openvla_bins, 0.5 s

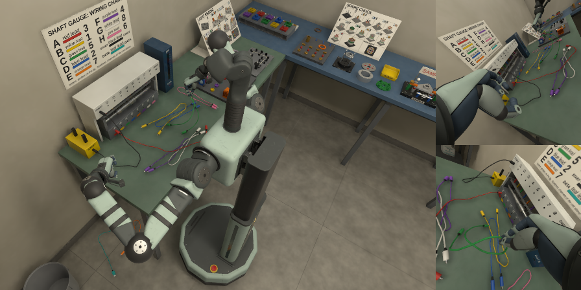R -147 -269 1525, -7 75 66, -100 -3 -8, 0, tips 13 36 105, 13 46 106, 5 38 54, -9 36 48. L -411 95 1163, 10 28 96, 18 94 -29, 14, tips 14 -21 90, 14 -58 92, 5 -37 62, -8 -34 56. Base. Camera 2106, 8 -61 -79

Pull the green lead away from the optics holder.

158 131 196 128 128 128 0 128 128 128 128 128 128 128 128 128 128 128 128 128 128 128 128 128 128 42 128 128 128 128 128 128 128 128 128 128 128 128 128 128 128
